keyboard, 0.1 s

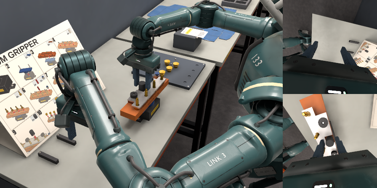R 3 597 855, 0 100 0, -84 0 55, 36. L -134 527 517, -2 100 -1, -88 -1 48, 76. Base. Camera 699, 0 60 80, 100 0 0

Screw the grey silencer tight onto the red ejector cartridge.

R> z3
